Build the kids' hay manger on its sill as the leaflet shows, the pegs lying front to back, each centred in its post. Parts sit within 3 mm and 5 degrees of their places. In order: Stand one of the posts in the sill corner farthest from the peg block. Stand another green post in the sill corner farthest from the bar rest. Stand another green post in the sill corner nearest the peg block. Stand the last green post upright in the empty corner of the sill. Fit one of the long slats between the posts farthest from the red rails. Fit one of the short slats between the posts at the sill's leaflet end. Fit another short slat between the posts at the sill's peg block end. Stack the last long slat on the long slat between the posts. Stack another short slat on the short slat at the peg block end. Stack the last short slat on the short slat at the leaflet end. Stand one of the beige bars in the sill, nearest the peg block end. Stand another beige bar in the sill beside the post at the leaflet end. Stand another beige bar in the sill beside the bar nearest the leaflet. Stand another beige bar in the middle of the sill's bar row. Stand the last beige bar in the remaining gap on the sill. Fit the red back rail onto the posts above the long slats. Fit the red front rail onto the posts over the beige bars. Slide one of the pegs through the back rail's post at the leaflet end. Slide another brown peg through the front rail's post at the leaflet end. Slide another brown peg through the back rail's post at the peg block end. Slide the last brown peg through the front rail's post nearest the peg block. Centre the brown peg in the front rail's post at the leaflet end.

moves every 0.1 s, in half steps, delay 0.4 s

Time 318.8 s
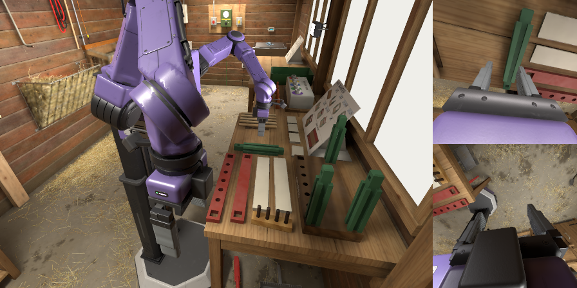C532 R487580316500600500467500406094e468491391 L552635492501600501481501402052e522542562

hold
hold
L500524500
L499548498
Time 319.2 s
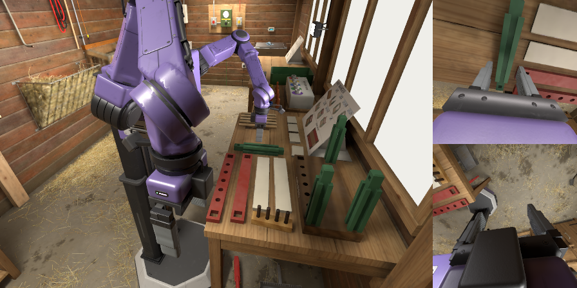C532 R487580316500600500467500406094e468491390 L550638487500600500481500402052e528541556

L500568500
L502574499
L500566500
L499554498
L499538498
